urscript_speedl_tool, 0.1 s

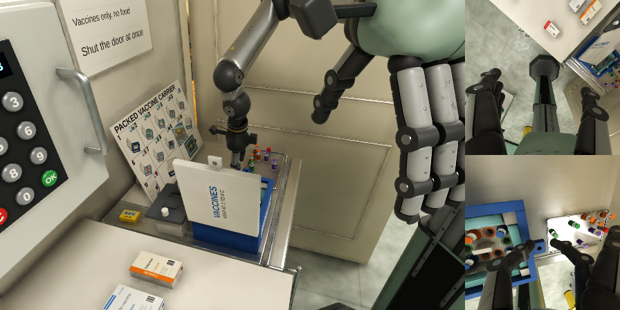R 27 534 736, 6 97 22, 31 -22 93, 24, tips 0 -22 145, 23 101 130, 0 20 147, -23 99 132. L 127 139 220, 0 100 0, -31 0 95, 126, tips 0 76 145, 23 -74 147, 0 -74 147, -23 -74 147. Base. Camera 665, 0 57 82, 100 -1 0

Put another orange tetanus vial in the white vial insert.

speedl(in_tool([0.048, 0.253, 0.049, 0.20, -0.24, 1.34]), a=5) # right
rq_move(207) # right
set_thumb([0.000, 0.000, 0.000]) # right
set_index([0.000, 0.000, 0.000]) # right
set_middle([0.000, 0.000, 0.000]) # right
set_ring([0.000, 0.000, 0.000]) # right
speedl(in_tool([0.001, -0.004, 0.000, 0.00, 0.00, 0.00]), a=5) # left
rq_move(0) # left
set_thumb([0.000, 0.000, 0.000]) # left
set_index([0.000, 0.000, 0.000]) # left
set_middle([0.000, 0.000, 0.000]) # left
set_ring([0.000, 0.000, 0.000]) # left
set_base([0.000, 0.000, 0.00])
